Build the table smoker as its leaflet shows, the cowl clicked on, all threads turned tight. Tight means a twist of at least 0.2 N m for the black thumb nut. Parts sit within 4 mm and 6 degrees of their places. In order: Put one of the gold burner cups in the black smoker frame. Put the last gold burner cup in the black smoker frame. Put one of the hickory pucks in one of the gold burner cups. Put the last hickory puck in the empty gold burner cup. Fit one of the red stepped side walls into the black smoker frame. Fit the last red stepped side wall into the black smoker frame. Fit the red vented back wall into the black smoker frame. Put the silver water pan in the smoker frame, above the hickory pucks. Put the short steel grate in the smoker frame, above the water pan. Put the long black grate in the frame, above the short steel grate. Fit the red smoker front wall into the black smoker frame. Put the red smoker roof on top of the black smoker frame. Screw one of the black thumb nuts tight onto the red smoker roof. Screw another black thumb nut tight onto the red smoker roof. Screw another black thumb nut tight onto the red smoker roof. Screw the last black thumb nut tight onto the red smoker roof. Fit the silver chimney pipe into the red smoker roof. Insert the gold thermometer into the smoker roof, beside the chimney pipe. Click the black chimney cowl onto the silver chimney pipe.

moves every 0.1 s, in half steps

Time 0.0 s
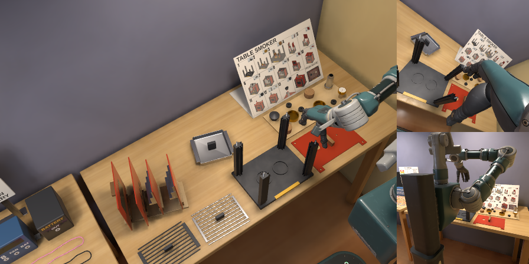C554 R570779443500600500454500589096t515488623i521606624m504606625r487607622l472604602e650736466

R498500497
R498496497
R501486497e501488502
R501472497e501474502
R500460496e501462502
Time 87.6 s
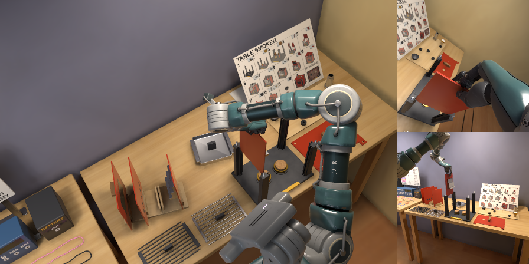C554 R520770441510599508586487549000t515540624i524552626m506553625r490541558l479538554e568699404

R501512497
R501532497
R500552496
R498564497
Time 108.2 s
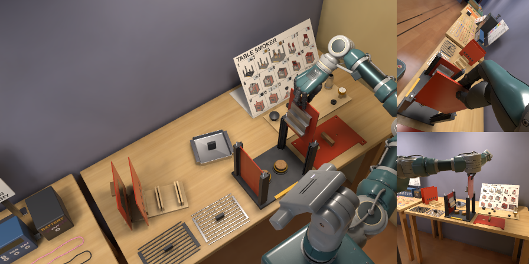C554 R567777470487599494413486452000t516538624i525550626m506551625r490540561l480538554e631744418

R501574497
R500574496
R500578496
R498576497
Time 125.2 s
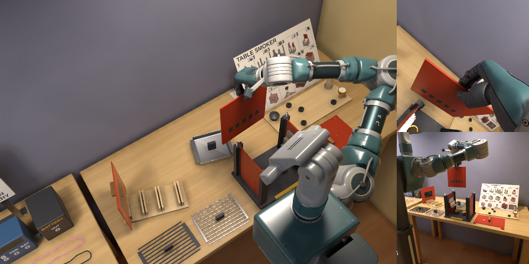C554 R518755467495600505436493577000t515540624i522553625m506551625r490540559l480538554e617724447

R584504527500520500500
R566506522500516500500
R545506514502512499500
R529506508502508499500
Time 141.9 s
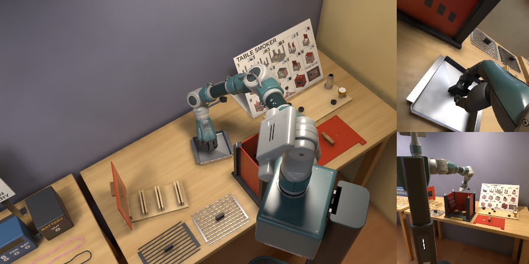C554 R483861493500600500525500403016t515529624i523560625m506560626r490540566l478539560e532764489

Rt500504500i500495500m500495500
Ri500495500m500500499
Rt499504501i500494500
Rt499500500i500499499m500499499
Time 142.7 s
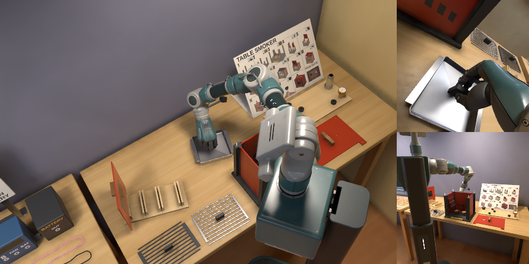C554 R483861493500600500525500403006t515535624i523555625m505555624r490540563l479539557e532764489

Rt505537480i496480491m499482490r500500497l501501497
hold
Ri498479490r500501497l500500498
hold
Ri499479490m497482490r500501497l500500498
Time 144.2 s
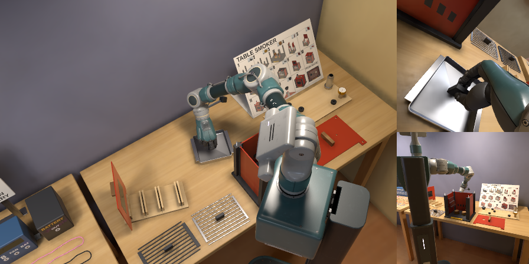C554 R483861493500600500525500403006t517535624i523555625m508555624r490541558l480538554e532764489

R502480496
R502460496500502500500e507478507
R501438497500512500500e525464510
R502424499502524499500e539462513
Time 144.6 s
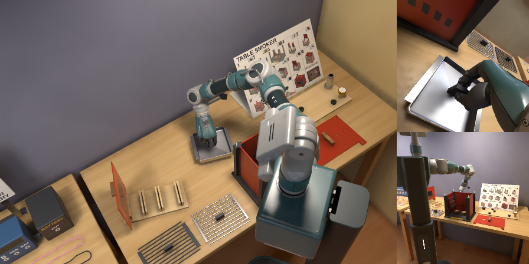C554 R483854493500600500522500402006t517535624i523555625m508555625r490541558l480538554e535760491

R501414497500532500500e551462513
R500408496500536500500e554462511
R495406496500536500500
R492406495500536500500
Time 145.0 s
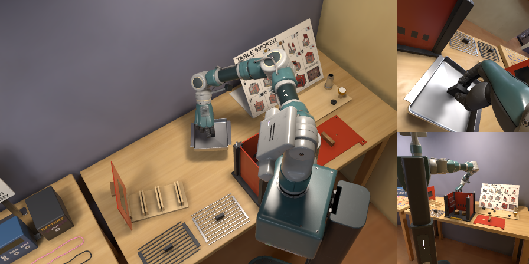C554 R483836493500600500497500400006t517535624i523555625m508555625r490541558l480538554e547751493

R490408495499538498500
R484410494499538498500
R476412492500536500500
R467414490500536500500e519478497
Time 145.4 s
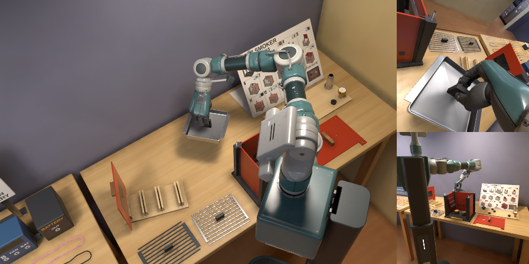C554 R479818492500600500471500404006t517535624i523555625m508555625r490541558l480538554e556747493

R459418488500538500500e504478500
R452422483500538500500e497480499
R443430482500536500500e486484500
R438436480500536500500e478482500
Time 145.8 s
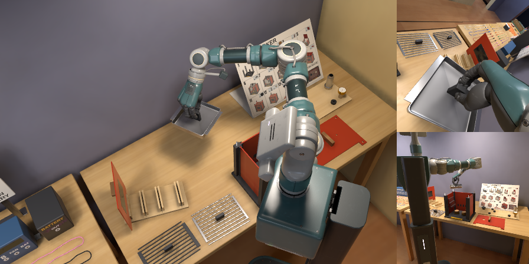C554 R469802490501600500446500416006t517535624i523555625m508555625r490541558l480538554e556743493

R431446480500538500500e468478499
R425452479500538500500
R422462478500538500500
R419468478501536502500
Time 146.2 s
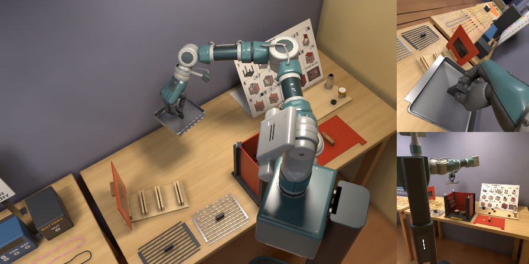C554 R453792486501600499425501433005t517535624i523555625m508555625r490541558l480538554e548738492

R418476476501536502500
R421480477501536502500
R431488480500532500500e448478488
R442492483500526500500e456478487
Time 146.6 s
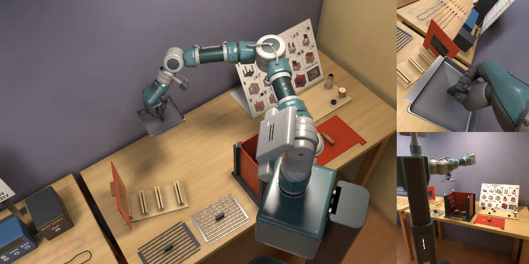C554 R436789482501600499411501454006t517535624i523555625m508555625r490541558l480538554e537734490

R458494486501518502500
R475494490501512502500
R490496495
hold
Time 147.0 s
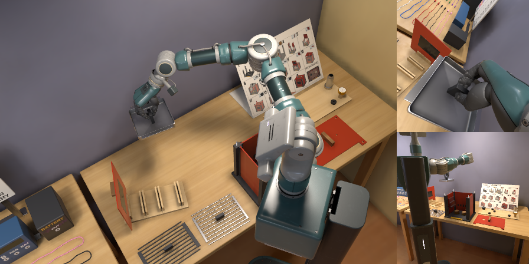C554 R430788481501600499407501463006t517535624i523555625m508555625r490541558l480538554e532732489

hold
hold
B500501498
B499504492
B497509483
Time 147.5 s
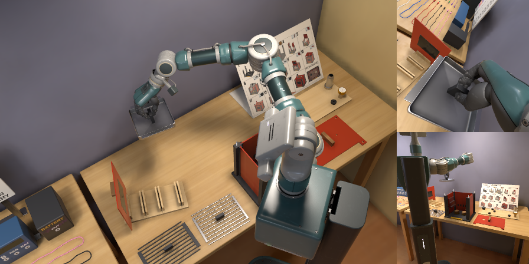C554 R430789482501600499407500464006t517535624i523555625m508555625r490541558l480538554e533732488

B495515474
B493521465
B492525457
B491529449
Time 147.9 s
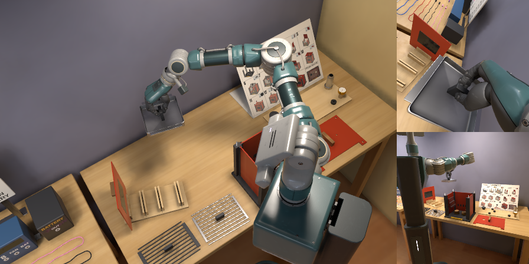C554 R441788484501600499404500473006t517535624i523555625m508555625r490541558l480538554e544731481

R501498497500502500500 B490533442
B490537435
B489540430
B488543425
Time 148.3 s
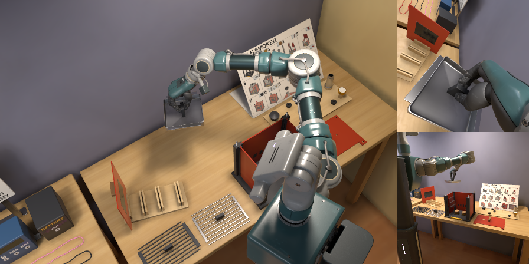C554 R463788486500600499400500492006t517535624i523555625m508555625r490541558l480538554e563731465

B487545421
B488547418
B488548416
B487549415
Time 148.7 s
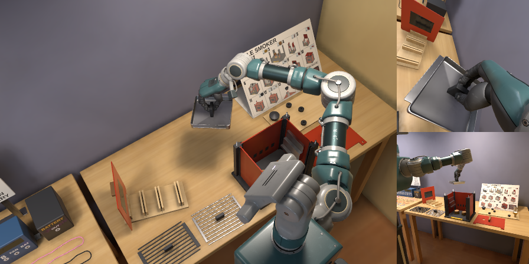C554 R490788483500600499401500515005t517535624i523555625m508555625r490541558l480538554e583732439

B487549414
B487548415
B488547417
B488546420
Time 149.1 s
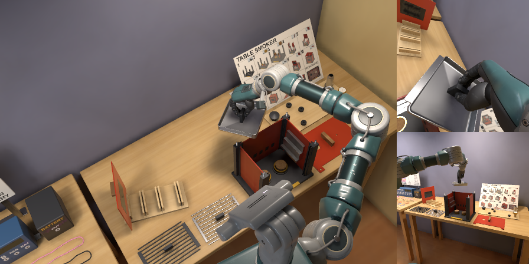C554 R518788474500600499408500539006t517535624i523555625m508555625r490541558l480538554e596732408

B488544424
B488541428
B489537434
B490534440
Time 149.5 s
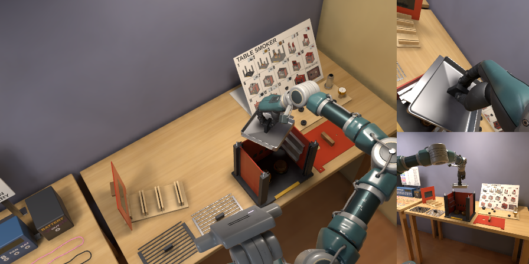C554 R538788460500600499418500557006t517535624i523555625m508555625r490541558l480538554e602732379

B491530447
B492526455
B494521463
B495516472
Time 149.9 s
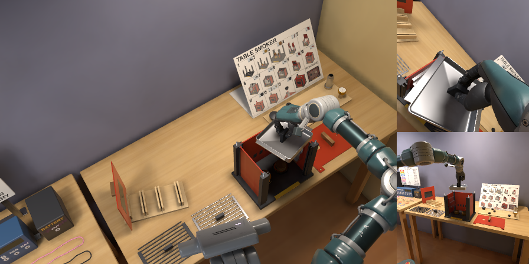C554 R550788449500600499427500568005t517535624i523555625m508555625r490541558l480538554e602732361

B497511480
B498505490
hold
hold
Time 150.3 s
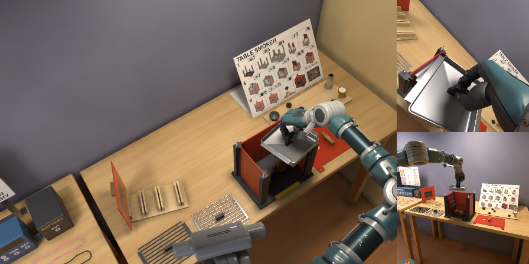C554 R553788446500600499429500571006t517535624i523555625m508555625r490541558l480538554e601732355

hold
hold
hold
R485498507500506500500
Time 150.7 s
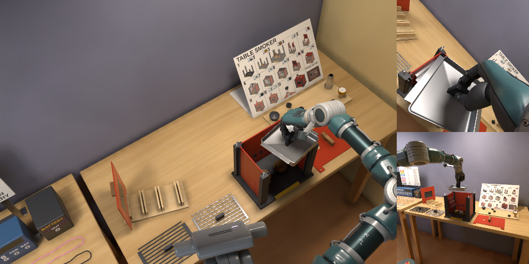C554 R553788446500600499429500571006t517535624i523555625m508555625r490541558l480538554e602732356

R476500518500514500500
R461508532500522500500
R455516538502526499500
R463536528502524499500
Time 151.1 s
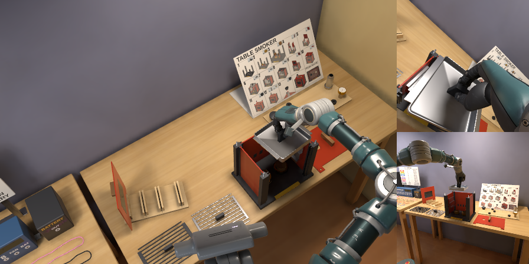C554 R547791452500600499440501580006t517535624i523555625m508555625r490541558l480538554e596730361

R478550514502518499500
R492548503500510500500e488508515
R496534498
R498518497502502499500
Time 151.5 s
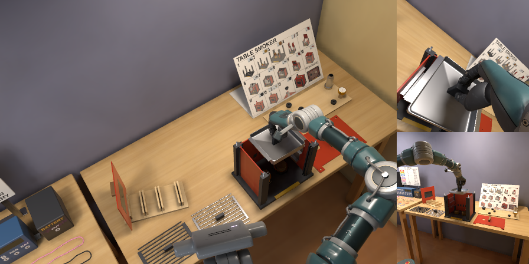C554 R545800455500600499447501585005t517535624i523555625m508555625r490541558l480538554e594730364

hold
hold
hold
R497498502504498500500
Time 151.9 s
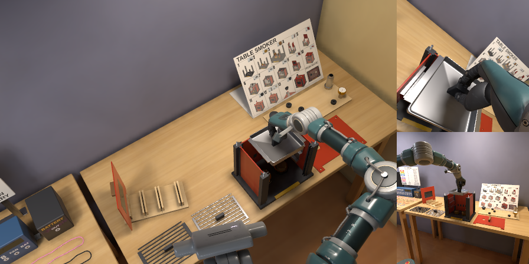C554 R544801455500600500447500585006t517535624i523555625m508555625r490541558l480538554e593731364

R496504505509496499500
R497516502
R497528499
R496542498503500501500
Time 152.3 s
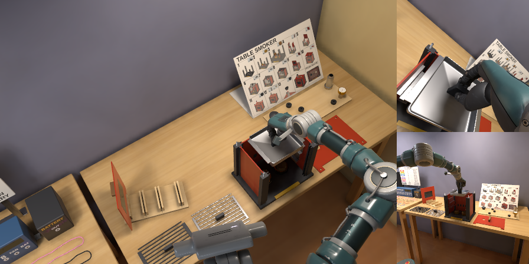C554 R544805456500600503446497584005t517535624i523555625m508555625r490541558l480538554e594733365

R496554498
R498556497
R498552497e491524513
R497540495
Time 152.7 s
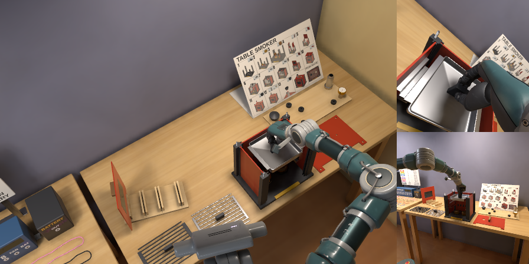C554 R544817456500600504446496584006t517535624i523555625m508555625r490541558l480538554e593738367

R497528495
R498512497
hold
hold
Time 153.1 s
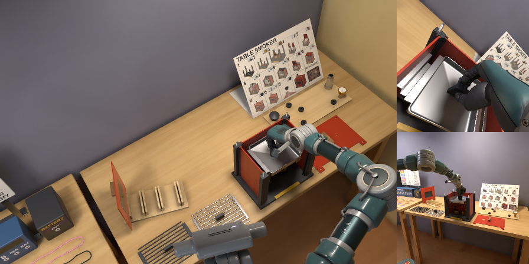C554 R544821456500600504446496584005t517535624i523555625m508555625r490541558l480538554e592739368

hold
R498502497497500499500
R501510497496500500500
R501522497496500500500
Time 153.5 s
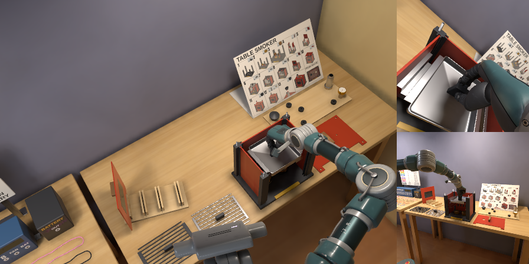C554 R544822456500600503446498584005t517535624i523555625m508555625r490541558l480538554e592741368

R498532497
R496540498
R496548498
R498552497e489530509
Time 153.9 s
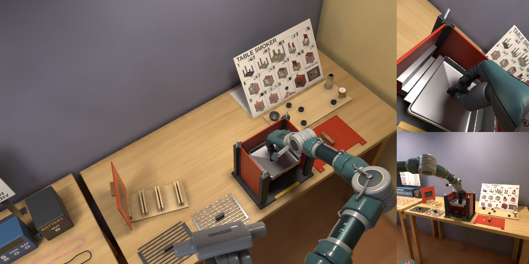C554 R544831456500600502446499584005t517535624i523555625m508555625r490541558l480538554e590746370

R498548497e486526511
R498536497e489524509
R497524495e494526506
R498514497e498520501
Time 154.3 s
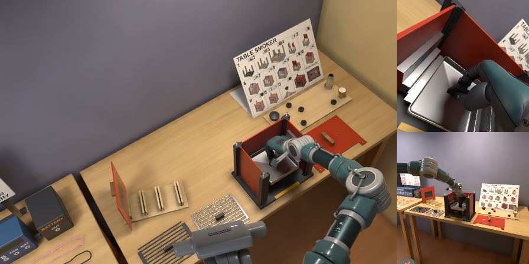C554 R544840456500600502446499584005t517535624i523555625m508555625r490541558l480538554e589750371

R498510497e497514502
R498506497
hold
hold
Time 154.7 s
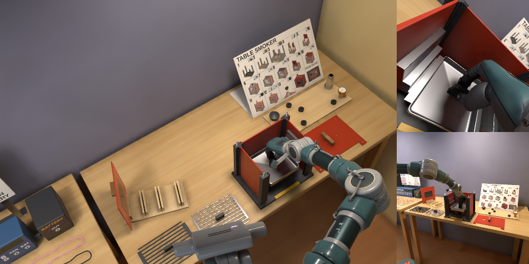C554 R545841456500600502446498584005t517535624i523555625m508555625r490541558l480538554e588751371

Rt502529487i497484493m497486493l500500501
Rt501510497i499494498m499495498l500500501
R498498497t500499500i500501500m501500500l501500500
R498496497t500499500i500501500m501501500l501500500
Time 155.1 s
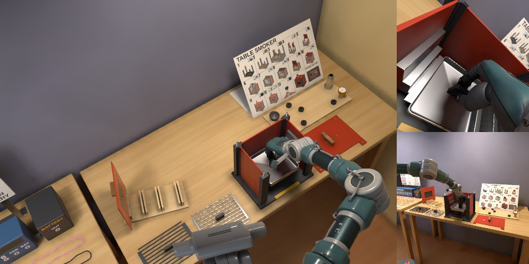C554 R545841456500600502446498584009t517533624i523557626m508556625r490541558l480538554e588751371

Rt500499500i500502500m501502500
R497496495t500499500i500502500m500502500
R498494497t500495499i500506499m500507499r500500501l500500501
R498490497t499490500i500511500m499512500r500500502l500500502
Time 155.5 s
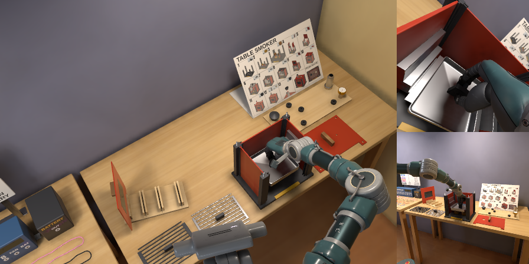C554 R545840456500600502446499584016t516530624i523561625m508561625r490541558l479538554e588751371

R498476497i500512500m499512500r500499506l500501504
R498458497
R495432496m499503500r500500504l500501503
R490414492r500500502e511452488
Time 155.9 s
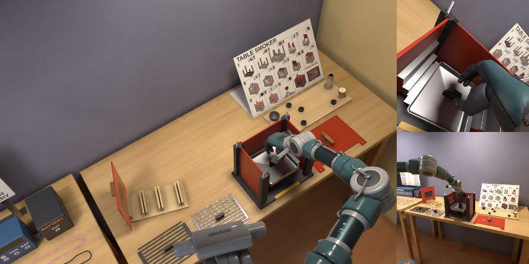C554 R544830456500600502446498584034t515522624i523571625m507571625r490540564l479539558e590746370

R483400485500502500500r500500502l500500502e514448484
R473396477l500500501e518454477
R458402463497502499500
R445416450e510460482
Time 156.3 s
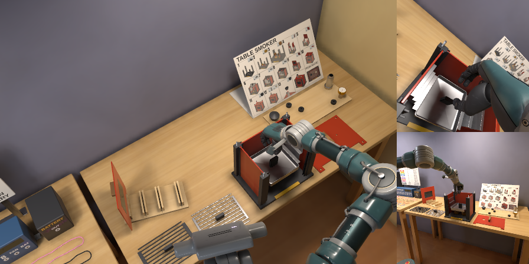C554 R538810450500600501447499585035t515522624i523572625m506571625r490540566l479539560e593735365

R428440439499502498500e506470487
R419462433
R413482427
R414498424498502501500
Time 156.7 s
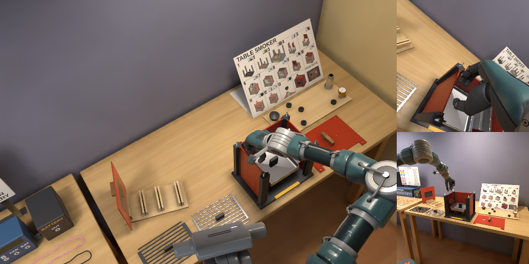C554 R521803437501600502448499585035t515522624i523572625m506571625r490540566l479539560e593729364

R414512424
R415524426498502501500
R417540429497502499500e465512534
R422554436e459524540
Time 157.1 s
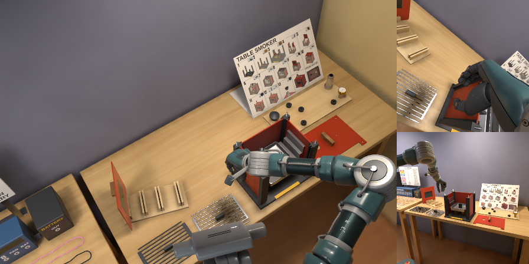C554 R504809422501600501449500586035t515522624i523572625m506571625r490540566l479539560e588729369

R430570442498502501500e462544541
R441580448e463560538
R452592457500502500500e463570535
R460600464500502500500e464580530
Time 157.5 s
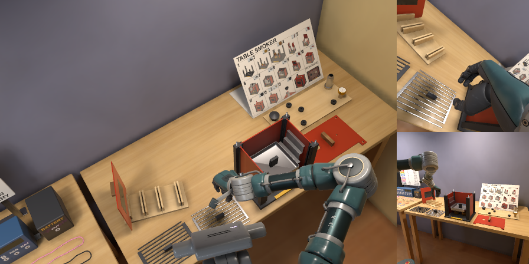C554 R493827413500600500450500587035t515522624i523572625m506571625r490540566l479539560e579740377

R469604474
R479604482500502500500e474578514
R488592489
R493578493
